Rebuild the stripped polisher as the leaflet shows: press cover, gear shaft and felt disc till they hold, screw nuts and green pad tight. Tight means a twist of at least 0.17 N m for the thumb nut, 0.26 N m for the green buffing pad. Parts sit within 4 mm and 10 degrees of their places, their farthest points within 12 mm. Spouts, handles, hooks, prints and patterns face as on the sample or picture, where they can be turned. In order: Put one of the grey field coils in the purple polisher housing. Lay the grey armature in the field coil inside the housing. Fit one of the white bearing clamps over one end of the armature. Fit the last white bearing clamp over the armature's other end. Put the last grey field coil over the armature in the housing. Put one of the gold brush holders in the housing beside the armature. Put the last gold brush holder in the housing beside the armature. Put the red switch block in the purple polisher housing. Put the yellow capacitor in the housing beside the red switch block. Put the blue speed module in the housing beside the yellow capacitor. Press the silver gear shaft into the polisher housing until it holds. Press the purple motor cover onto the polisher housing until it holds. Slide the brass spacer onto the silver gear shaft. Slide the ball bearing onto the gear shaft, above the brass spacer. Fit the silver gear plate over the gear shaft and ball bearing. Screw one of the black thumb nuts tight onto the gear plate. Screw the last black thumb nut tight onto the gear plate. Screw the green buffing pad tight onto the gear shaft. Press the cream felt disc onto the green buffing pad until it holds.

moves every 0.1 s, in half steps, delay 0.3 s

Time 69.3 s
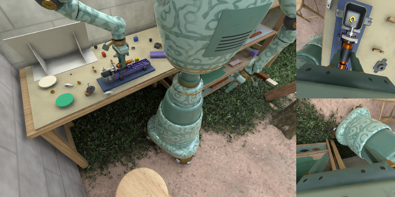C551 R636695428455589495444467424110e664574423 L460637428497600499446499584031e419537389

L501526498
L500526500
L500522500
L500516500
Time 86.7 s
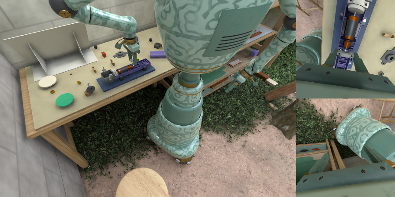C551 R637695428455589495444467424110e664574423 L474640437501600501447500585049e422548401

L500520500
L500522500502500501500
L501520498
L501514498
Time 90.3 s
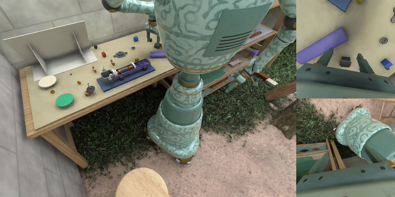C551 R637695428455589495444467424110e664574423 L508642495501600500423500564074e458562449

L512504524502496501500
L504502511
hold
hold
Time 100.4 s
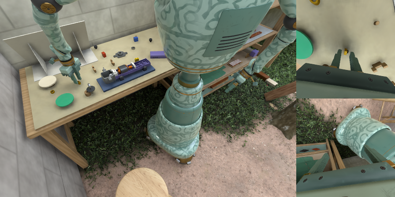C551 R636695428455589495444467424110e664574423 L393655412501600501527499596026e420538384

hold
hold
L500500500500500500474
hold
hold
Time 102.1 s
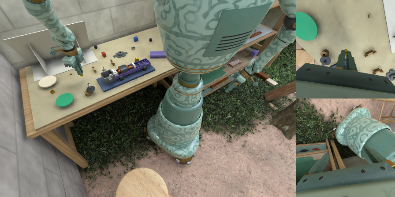C551 R636695428455589495444467424110e664574423 L401640414500600501518499598008e420527374

L599474522498470499500
L599482522500470497500
L599490522501468498500
L601498522500468500500
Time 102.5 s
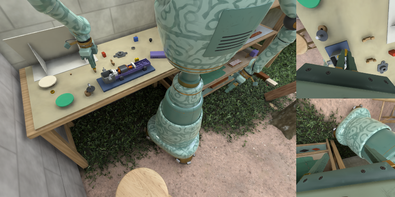C551 R636695428455589495444467424110e664574423 L424632419500600501495499600008e421523370

L601504522498468499500
L601508522498468499500
L600510524500470500500e496552565
L590514521500474500500
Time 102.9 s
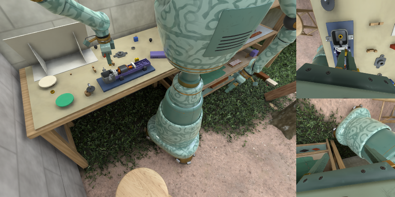C551 R636695428455589495444467424110e664574423 L446630424500600501472499596008e420527373

L572518517500478500500
L551524509501482498500
L529526505501490498500
L512522501
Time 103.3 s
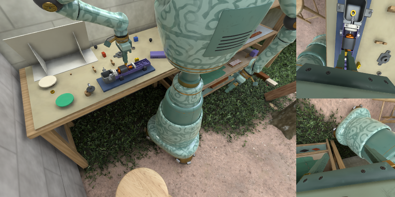C551 R637695428455589495444467424110e664574423 L465632428500600501455499589008e419538387

L503514500
L500506500
hold
hold
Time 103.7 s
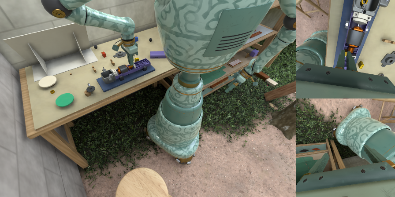C551 R636695428455589495444467424110e664574423 L473637429501600501447499585008e421545393

L500500503500498500500
L500502503
L499504502
L498508499
L498514499
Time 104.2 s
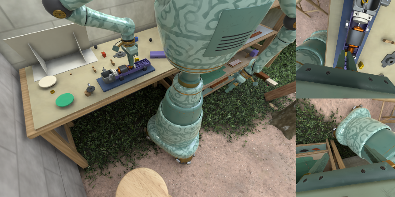C551 R636695428455589495444467424110e664574423 L473638430501600501447499585008e421546393

L498518499
L498516499
L501510498
L502506501
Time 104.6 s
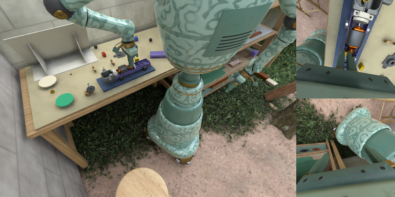C551 R636695428455589495444467424110e664574423 L472641430501600501447499585008e422547394

L503504502
L505506504
L503504502500500500500
L502500501
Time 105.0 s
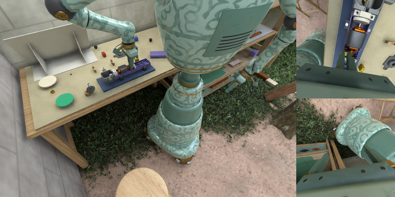C551 R637695428455589495444467424110e664574423 L472642430500600501447499585008e422548394

L500500500
hold
hold
L500506500
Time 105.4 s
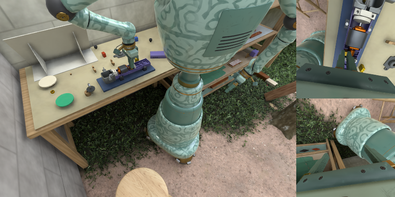C551 R636695428455589495444467424110e664574423 L473643430500600501447499585008e422549395

L501510498
L501512498
L501514498
hold
hold
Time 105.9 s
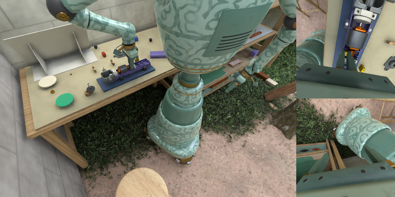C551 R637695428455589495444467424110e664574423 L472644430500600501447499584008e423549395

hold
L501506498
L501500498
hold
L501500498498500499510
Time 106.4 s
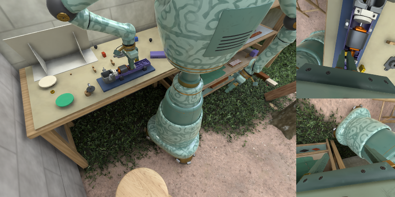C551 R637695428455589495444467424110e664574423 L472644430500600502447499585008e423549395

L501500498498500499506
L500500500500500500500
hold
L500498500
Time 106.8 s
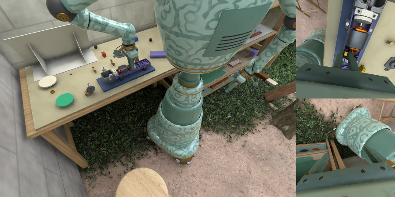C551 R637695428455589495444467424110e664574423 L473644430501600501447500585018e423549395

L500490500
L500478500
L498462503
L492452507
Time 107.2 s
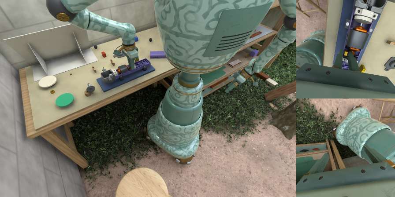C551 R637695428455589495444467424110e664574423 L473644430501600501447499584018e423549395

L477454517
L461462531500500500508
L445478546
L430492555
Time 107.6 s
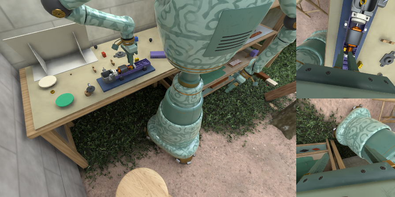C551 R637695428455589495444467424110e664574423 L471635431501600501447499585014e421545393

L420498562
L417502565
L417502565e498492526
L419500564
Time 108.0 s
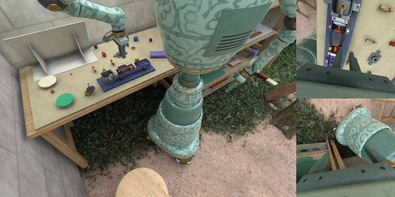C551 R636695428455589495444467424110e664574423 L460631440501600501447499585022e419539392

L426500557
L439500547
L457500533
L477500517
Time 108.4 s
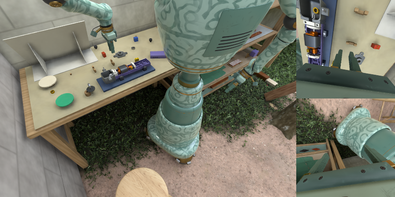C551 R636695428455589495444467424110e664574423 L440632456501600501447500585022e419538397

L491500508
hold
hold
hold
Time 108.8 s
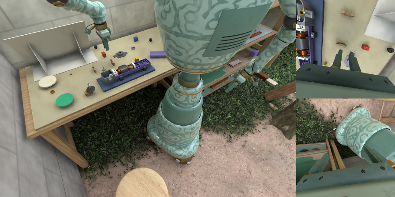C551 R636695428455589495444467424110e664574423 L432632462501600501447500585022e419538401

B500500499
B501498496
B501498495
hold
B500499498
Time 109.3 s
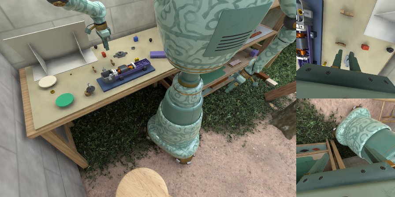C551 R637695428455589495444467424110e664574423 L432632462501600501447499585022e419539401

B501499497
B501499496
B501498495
B501497493
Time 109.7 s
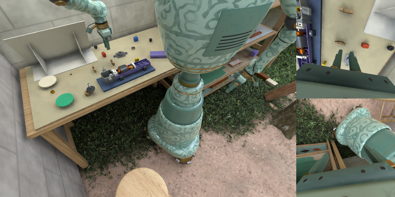C551 R637695427455589495443467424110e665574423 L433632464501600501448499585022e420539403

B502496492
B502496490
B502496489
B502495488
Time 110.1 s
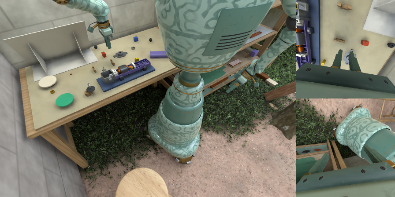C551 R638695427454589496442467425110e665574422 L435632467501600501449499586022e420539406

B503495487
L500498500 B503495486
B503494485
B503494484
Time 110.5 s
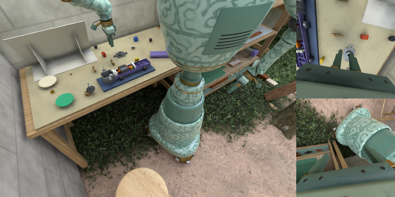C551 R640695426454589497440467427110e667574419 L438632472501600501452499588022e422539412

B503494484
B503493484
B503493483
B503493482
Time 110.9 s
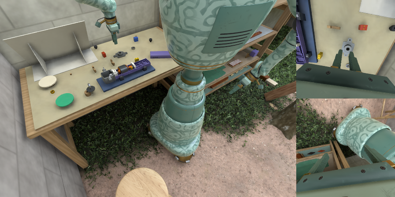C551 R643695424454589500437467430110e670574416 L443632480501600501456499590022e424539420

B503493483
B503493483
B503493483
B503494483
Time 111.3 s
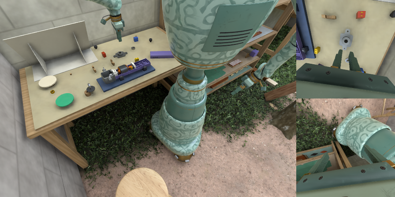C551 R647695421454589502433467434110e673574413 L451632489501600501461499592022e428539429

B504494484
B503494484
B503494485
B503494486
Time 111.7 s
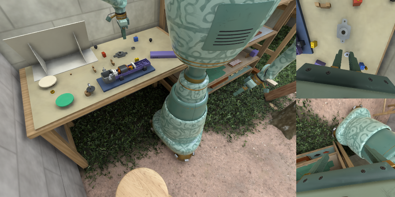C551 R650695418454589505429467438110e675574409 L457632496501600501466499594022e431539438

B503495487
B502495488
B502495489
B502496490
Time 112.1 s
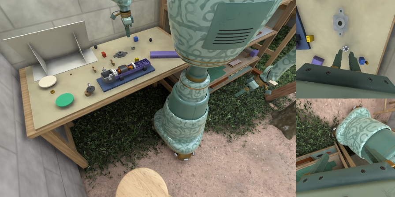C551 R652695417455589507427467440110e677574405 L463632502501600501470499595022e435539446

B502497491
B501497492
B501498494
B501499496
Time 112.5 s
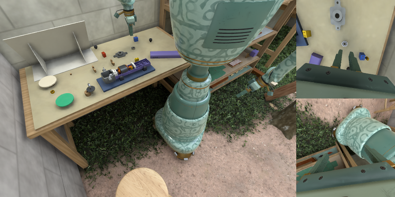C551 R654695415455589508425467443110e679574403 L468632507501600501474499596022e438539452

B500499497
hold
hold
hold
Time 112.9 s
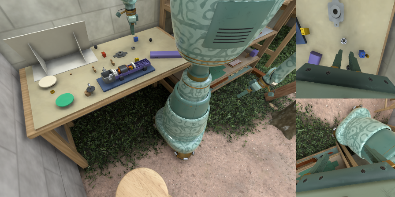C551 R655695414455589509424467445110e679574401 L471632509501600501475499597022e440539455

hold
hold
hold
hold
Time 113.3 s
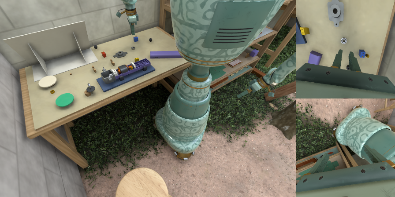C551 R655695413455589509423467445110e679574401 L471632509501600501476499597022e440539455

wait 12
L501502506
L501506516
L502510534
L504516551
L505522566
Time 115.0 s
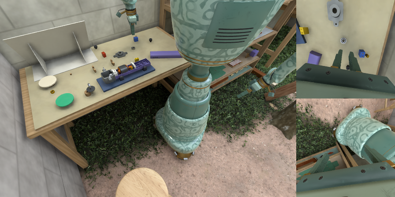C551 R655695413455589509423467445110e679574401 L471632510501600501476499597022e440539456

L505528579500498500500
L507530586
L507528586
L504524574
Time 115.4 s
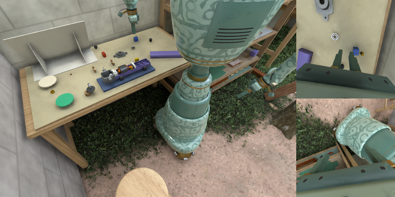C551 R655695413455589509423467445110e679574401 L472636523501600500475500597022e446543464

L502518560
L501512541
L501506526
L502504511
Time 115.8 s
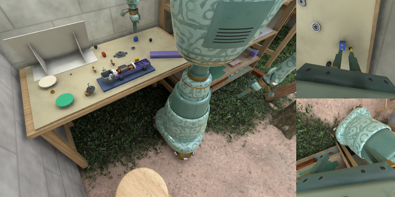C551 R655695413455589509423467445110e679574401 L473643540502600500475501597022e459551477

L500500503502498501500
hold
hold
L500508500
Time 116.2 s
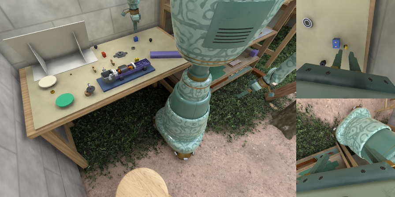C551 R655695413455589509423467445110e679574401 L473644545501600500474500597022e467553482

L500518500500502500500
L500530500
L499538502500502500500
L497538500500504500500
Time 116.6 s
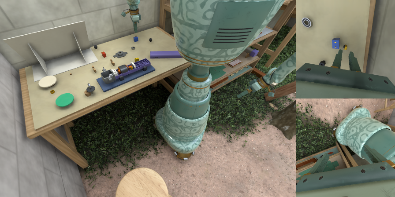C551 R655695413455589509423467445110e679574401 L473645545501600501474500597022e467554482

L498530499
L500518500
L500510500502500501500
hold
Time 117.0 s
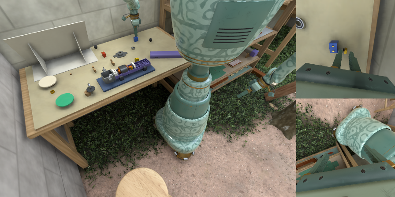C551 R655695413455589509423467445110e679574401 L473653545501600500476500597022e474559483

hold
hold
hold
L500500500500500500479
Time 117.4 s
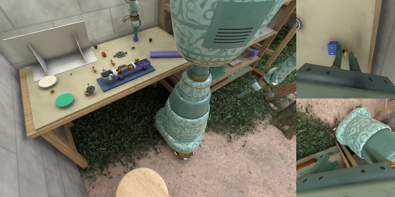C551 R655695413455589509423467445110e679574401 L473655545501600501476499597022e477561484

hold
hold
hold
L500494500
L500484500
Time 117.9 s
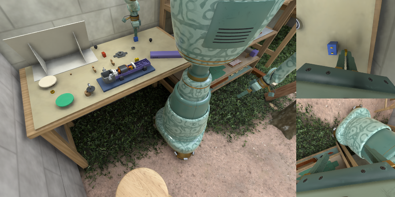C551 R655695413455589509423467445110e679574401 L473655545501600501476499597008e477561484

L500468500
L500452497e449462491
L497440490e441454485
L498438476498498499500
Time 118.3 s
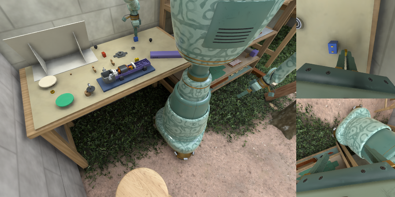C551 R655695413455589509423467445110e679574401 L473654545501600501476499597008e475560483

L498448456498496499500
L497466432498494499500
L496480414500492497500
L494490400498490499500
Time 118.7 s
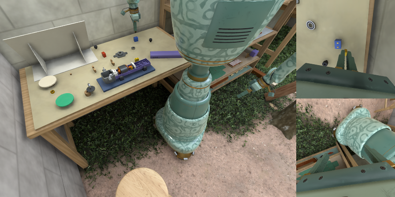C551 R655695413455589509423467445110e679574401 L473640541501600501475499597008e463551480

L494496392498490499500
L495496391498490499500
L494496390498492499500
L494498390498492499500
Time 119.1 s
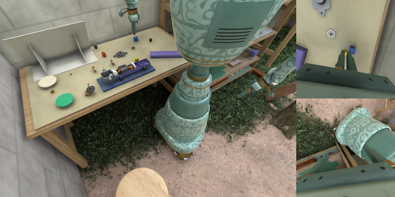C551 R655695413455589509423467445110e679574401 L471636522501600502469499595008e448544466

L495496391498490499500
L494496392500490500500
L494496392500490500500
L494496392498490499500
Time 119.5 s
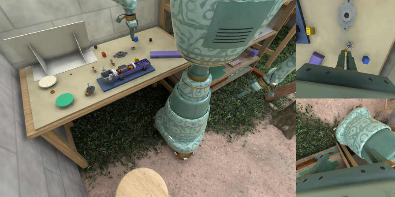C551 R655695413455589509423467445110e679574401 L470636498501600502463499593008e438539450

L494496392498492499500
L494496392500492500500
L494496392500490500500
L494496395498490499500
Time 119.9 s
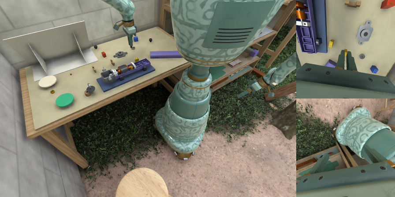C551 R655695413455589509423467445110e679574401 L469635477501600502457499590008e433532435

L496500404498492499500
L496506416499494502500
L496512436499496502500
L498516460
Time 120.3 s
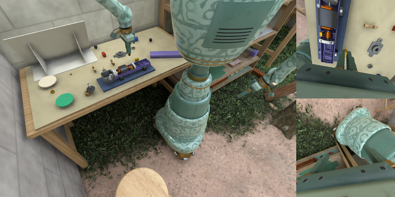C551 R655695413455589509423467445110e679574401 L468634454501600502450499587008e432523424

L499516482500498500500
L499512494
L498506499
L500502500
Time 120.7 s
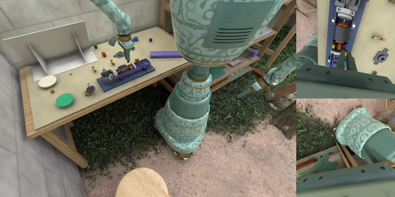C551 R655695413455589509423467445110e679574401 L467637439501600501447499585008e432521421

hold
L499500502
hold
L500500500
L501502498
